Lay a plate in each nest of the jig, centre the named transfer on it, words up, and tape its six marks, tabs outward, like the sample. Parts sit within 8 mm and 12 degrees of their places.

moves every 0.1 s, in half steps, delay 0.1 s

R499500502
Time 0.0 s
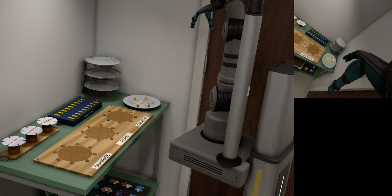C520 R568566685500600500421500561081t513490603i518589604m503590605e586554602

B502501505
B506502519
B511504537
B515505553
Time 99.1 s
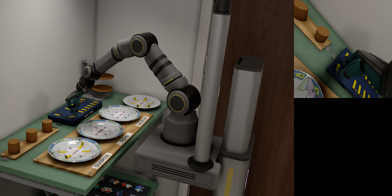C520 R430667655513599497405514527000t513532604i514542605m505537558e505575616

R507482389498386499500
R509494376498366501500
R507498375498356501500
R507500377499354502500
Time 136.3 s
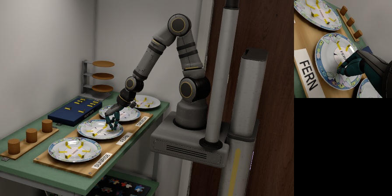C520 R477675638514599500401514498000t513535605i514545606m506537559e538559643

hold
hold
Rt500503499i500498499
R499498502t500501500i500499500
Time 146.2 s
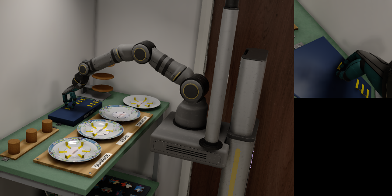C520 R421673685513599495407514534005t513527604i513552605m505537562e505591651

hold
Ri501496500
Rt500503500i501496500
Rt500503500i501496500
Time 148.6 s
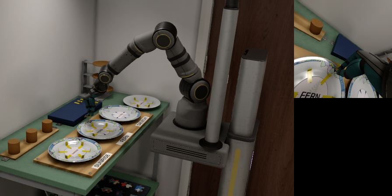C520 R454666645509599490431514571000t513532604i514542605m505537558e527564610

R599506383499538498500
R579522408499530498500
R557540433499522498500
R534548461
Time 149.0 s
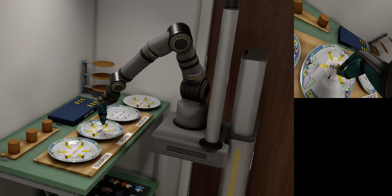C520 R467667630508599488444514581000t513532604i514542605m505537558e536564600

R520546477
R512536486
R508526491
R505516494500500500500
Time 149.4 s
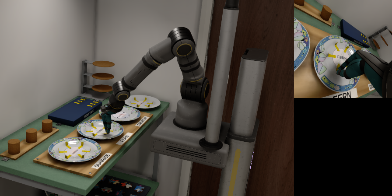C520 R472674624508599488448514584000t513532604i514542605m505537558e536567594

hold
hold
hold
hold
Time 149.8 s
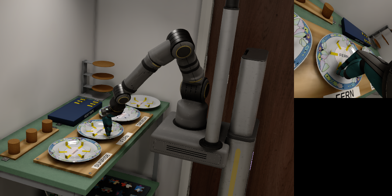C520 R472676623508599488448514584000t512532604i514542605m505537558e536568593

Rt501502499
R501498502t500501500
Rt500499500
Rt500498500i500502501
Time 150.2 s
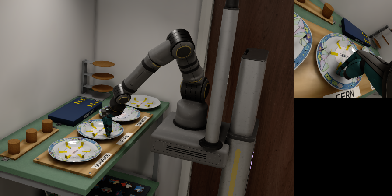C520 R472676623508599488448514584000t513531605i514542605m505537558e536568593

Rt500498500i499504501
R499498502t500498500
R499488502t500493500i498513501m500500502
R499476504t500495500m500500503
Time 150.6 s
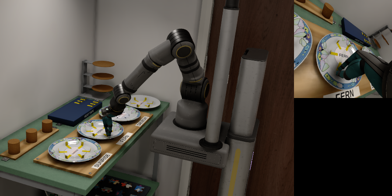C520 R472675623508599488448514584000t512528605i514542605m505537558e536568593

R498454513500498500500t500498500i499508500m500500503
R494440529500494500500t501502500i500502499
R484446567500486500500m500500501
R476466607500478500500t500502500
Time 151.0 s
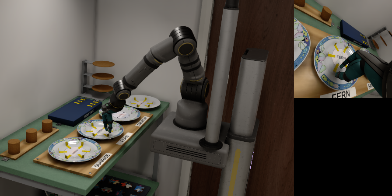C520 R472670625508599488447514584007t512525605i513552606m505537561e539565596

R469484643500472500500
R464494661500468500500
R464496667501466502500
R464496667501464502500e454500624
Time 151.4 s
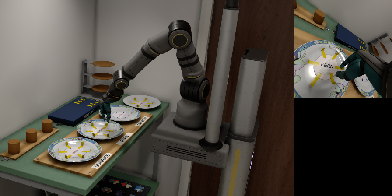C520 R468666642510599489437515577005t513526605i513552605m505537562e534561608

R465496669501466502500e460506627
R465496669501466502500e469514634
R466496673501466502500e478524642
R466498673501464502500
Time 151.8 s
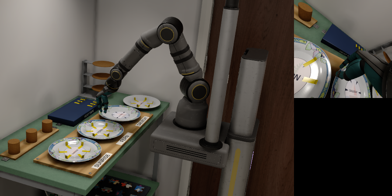C520 R462666666511599491425515564005t513526605i513552605m505537562e527562626

R466496675501464502500
R466496675501464502500
R469498668501466502500
R471500657499468502500
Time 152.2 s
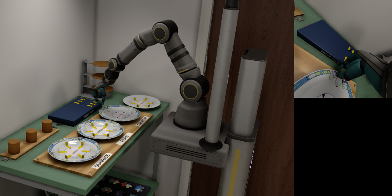C520 R456666691513599493414515549005t513526605i513552605m505537562e524568647

R478516623499476502500
R486532586501482502500
R493542548
R496542522
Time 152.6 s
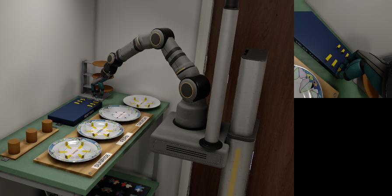C520 R452667711514599494408515536005t512526605i513552605m505537562e523579663

R498530509
R499518504
hold
R500502500
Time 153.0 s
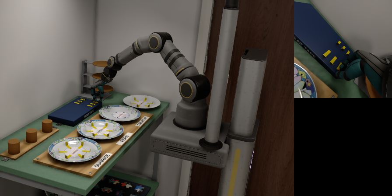C520 R451673714513599495407514534005t512526605i513552605m505537562e522583666

hold
hold
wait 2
Rt500505500i500496500
Rt500506500
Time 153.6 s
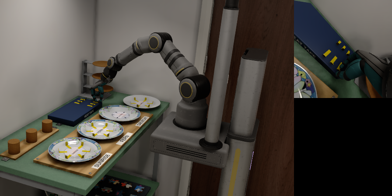C520 R451673714513599495407514534005t512526605i513552605m505537562e521583666

Rt500506500i500495500
Rt500506500i500495500
Rt500501500i501495500
Ri501495500
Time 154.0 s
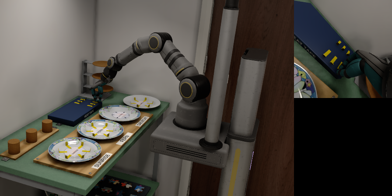C520 R451673714513599495407514534000t513533605i513547606m505537562e521583666

R500496500t501505498i501496498
R500486500i500498499m500500498
R503470497500506500500t500508498i500498499m500500497
R511452486500516500500
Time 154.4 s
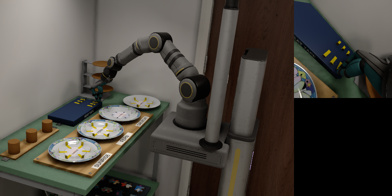C520 R451673714513599495407514534000t513533605i514543605m505537562e522583666

R521446467500538500500m500500498
R540462438499572498500
R553480413499600498500
R564494400500620500500
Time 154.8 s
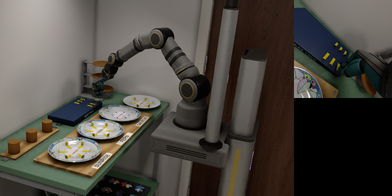C520 R454666710513599493413514548000t512534605i514543605m505537559e522576659

R568498398501628502500
R569498396502636501500
R571496395502640501500
R572494391504642499500t502506498
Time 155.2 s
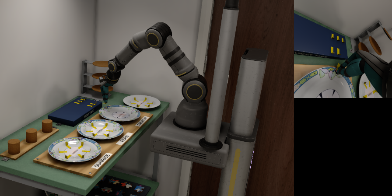C520 R463667695507599486458516589000t512534605i514543605m505537559e517569633

R572498391504638499500e487544345
R562516406504616499500e487548381
R547534426504588499500e484548419
R527546450503554497500
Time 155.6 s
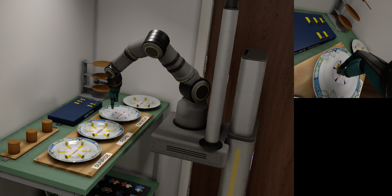C520 R474667679496599485525515596000t513534605i514543605m505537559e514574610

R512546469501528498500
R503538480
R498530488
hold
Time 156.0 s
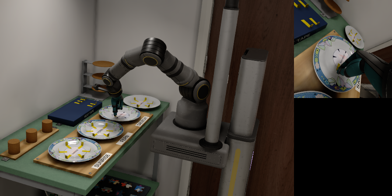C520 R477673672493599488546514587000t513534605i514543605m505537559e512580604

hold
R500504500
hold
hold
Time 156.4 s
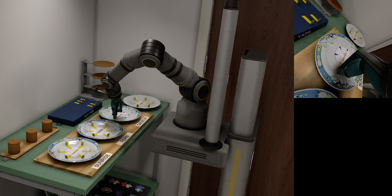C520 R477676671494599488547514587000t513534605i514543605m505537559e511581603

hold
R500498500t501505499
Rt500502500i500499500
Rt500499500i500501500
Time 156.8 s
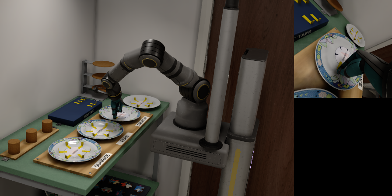C520 R477676671494599488547514587000t513533605i514543605m505537559e511581603

Ri500502501
Rt500499499
R501498502t500498500i499504501
R501488502t501494499i499507500m500500501
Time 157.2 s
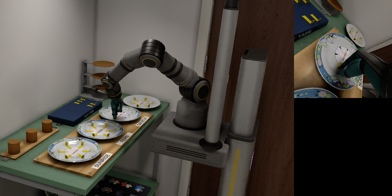C520 R477675671494599488547514587000t512532605i514544606m505537558e511581603

R499476504t500494500i499508500m500500502
R493456511500494500500t500497500i499505499m500500503
R483442522500482500500t500499500
R457448550500454500500m500500502
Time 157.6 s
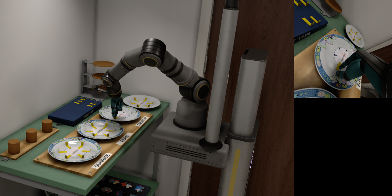C520 R476673671494599488546514587004t513526605i513550607m505537560e512580603

R431464583500424500500i500502499
R408482611500396500500
R395492625500380500500
R389496631501370502500
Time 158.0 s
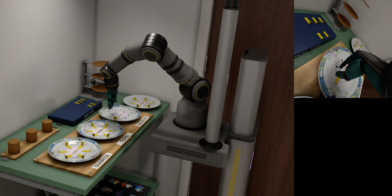C520 R468667680498599486518514597005t513527605i513551605m505537562e512576611

R387496634501364502500
R385494634501364504500
R387492634502366506500
R396490627500378506500
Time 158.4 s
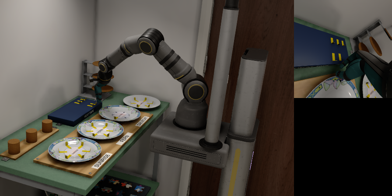C520 R452667699510599487453516587005t513527605i513552605m505537562e510576636

R408492617500392506500
R432506593498420507500
R457528565500446506500
R477540536500470506500
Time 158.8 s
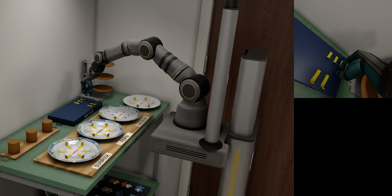C520 R437666716515599494413516546005t513527605i513552605m505537562e511591662

R491542517
R495530506
R499518502
hold
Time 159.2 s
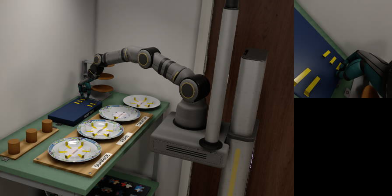C520 R434672721513599495407514535005t513527605i513552605m505537562e511602668

hold
hold
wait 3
R501500498
hold
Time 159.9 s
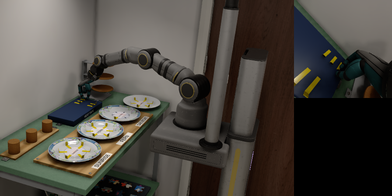C520 R434673721513599495407514534005t513527605i513552605m505537562e511602668

hold
hold
hold
Rt500505500i500497500
Rt500506500i500496500
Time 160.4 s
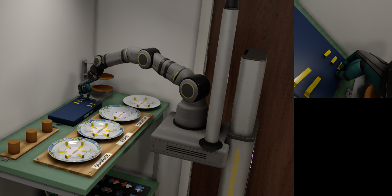C520 R434673720513599495407514534005t513527605i513552605m505537562e511602668

hold
Rt500505500i501496500
Rt500501500i501496501
Ri501496500
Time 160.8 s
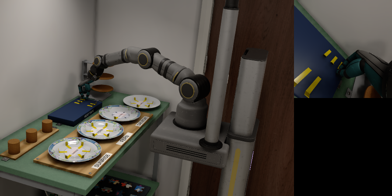C520 R434673720513599495407514534000t513533605i514547605m505537562e511602668

R500494500t500501500i500495500
R500486500t500506499i500494498m500500499
R504472499500498500500t500508498i500497499m500500498
R513452494500490500500m500500497
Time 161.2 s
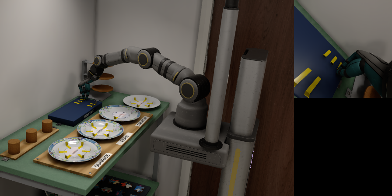C520 R434673720513599495407514535000t513533605i514544606m505537562e511601668

R535446485500474500500
R574458468499444498500t501504499m500500498
R610476450499416498500
R635492435500394500500
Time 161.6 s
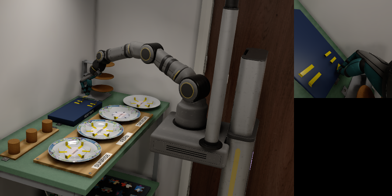C520 R438666719513599497404514525000t512535604i514545606m505537559e515594668

R645498428498380501500
R651502426498374501500
R651502426498372501500
R652502428498374501500
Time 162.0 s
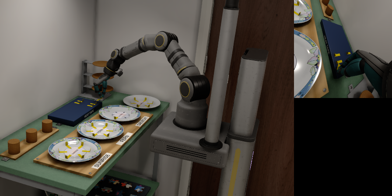C520 R459666710514599505406515470000t513535605i514545606m505537559e530582672

R641510433498386501500
R616526449498408501500
R586540466498436499500
R552548485498462499500
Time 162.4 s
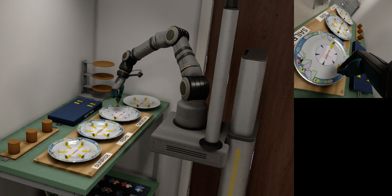C520 R480667700508599512439514422000t513535605i514545606m505537559e541577673

R529546498
R512538505
R506528507
hold
